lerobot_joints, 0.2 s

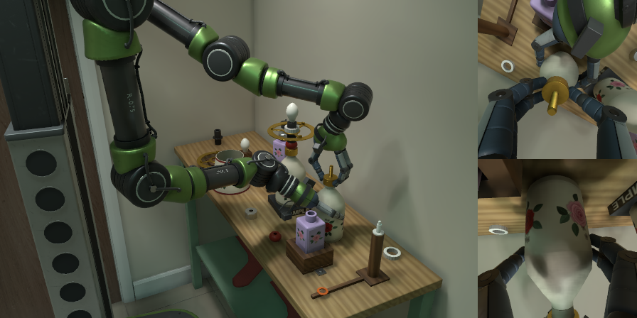R joints -23 -5 86 -60 -55 -37, 582 -111 93, 75 21 -63, -26 97 1, 84, tips 0 -50 145, 12 51 146, -12 51 147. L joints -35 52 30 -12 -116 -22, 585 -107 185, 3 -7 -100, -58 81 -7, 28, tips 0 22 143, 12 -23 145, -12 -23 145. Torso joints 698. Base. Camera 90 -1109 792, 21 87 -44, 97 -25 -3
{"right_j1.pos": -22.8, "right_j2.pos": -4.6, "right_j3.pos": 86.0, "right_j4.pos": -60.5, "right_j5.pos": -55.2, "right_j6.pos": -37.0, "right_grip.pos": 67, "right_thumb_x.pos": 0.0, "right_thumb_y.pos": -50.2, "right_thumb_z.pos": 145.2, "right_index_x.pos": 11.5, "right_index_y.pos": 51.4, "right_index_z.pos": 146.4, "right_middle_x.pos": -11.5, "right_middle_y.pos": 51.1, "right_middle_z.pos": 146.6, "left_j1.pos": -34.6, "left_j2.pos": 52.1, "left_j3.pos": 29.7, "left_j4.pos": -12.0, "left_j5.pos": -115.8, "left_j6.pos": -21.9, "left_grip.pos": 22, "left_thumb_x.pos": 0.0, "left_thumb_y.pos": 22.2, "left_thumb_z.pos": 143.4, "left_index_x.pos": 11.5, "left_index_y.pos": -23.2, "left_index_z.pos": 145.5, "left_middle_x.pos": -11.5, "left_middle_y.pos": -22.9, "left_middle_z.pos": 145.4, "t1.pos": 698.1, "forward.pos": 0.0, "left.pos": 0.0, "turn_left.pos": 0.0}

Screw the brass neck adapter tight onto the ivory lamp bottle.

{"right_j1.pos": -22.8, "right_j2.pos": -4.6, "right_j3.pos": 85.9, "right_j4.pos": -60.9, "right_j5.pos": -55.1, "right_j6.pos": -37.0, "right_grip.pos": 55, "right_thumb_x.pos": 0.0, "right_thumb_y.pos": -20.6, "right_thumb_z.pos": 141.5, "right_index_x.pos": 11.5, "right_index_y.pos": 25.9, "right_index_z.pos": 144.6, "right_middle_x.pos": -11.5, "right_middle_y.pos": 27.6, "right_middle_z.pos": 144.8, "left_j1.pos": -37.3, "left_j2.pos": 45.0, "left_j3.pos": 43.3, "left_j4.pos": -30.0, "left_j5.pos": -109.0, "left_j6.pos": -57.6, "left_grip.pos": 10, "left_thumb_x.pos": 0.0, "left_thumb_y.pos": 0.6, "left_thumb_z.pos": 135.1, "left_index_x.pos": 11.5, "left_index_y.pos": -4.7, "left_index_z.pos": 139.2, "left_middle_x.pos": -11.5, "left_middle_y.pos": -5.2, "left_middle_z.pos": 139.8, "t1.pos": 698.0, "forward.pos": 0.0, "left.pos": 0.0, "turn_left.pos": 0.0}
